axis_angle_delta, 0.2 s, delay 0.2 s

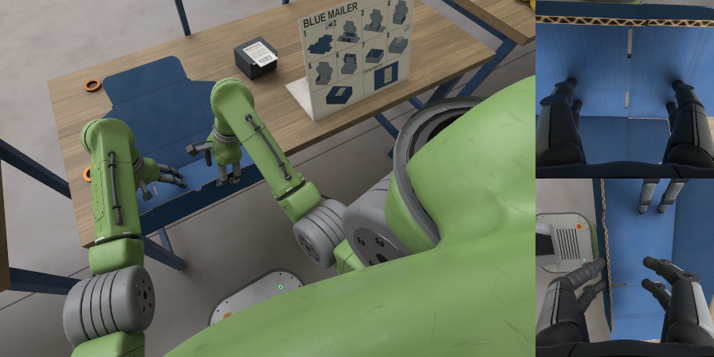R 448 -83 868, 6 25 -97, 100 -2 5, 51, tips 18 -34 147, 18 34 146, -18 34 146, -18 -36 146. L 506 101 814, 1 0 -100, 0 100 0, 126, tips 19 75 147, 18 -75 146, -18 -75 147, -18 74 146. Base. Camera 83 -31 1485, 40 -22 -89, -48 -88 0

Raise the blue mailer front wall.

right position: -6.5 -2.9 -0.6; rotation: -0.46 -0.89 0.03 11.3; gripper: 5.2; thumb: 0.0 0.0 0.0; index: 0.0 0.1 0.0; middle: 0.0 0.0 0.0; ring: 0.0 0.6 0.0
left position: -0.3 0.0 -1.7; rotation: -0.28 0.28 -0.92 0.8; gripper: 11.8; thumb: -0.2 -0.6 0.2; index: 0.0 0.5 0.2; middle: 0.0 0.3 0.1; ring: 0.0 -0.5 0.2
base: 0.0 0.0 0.0
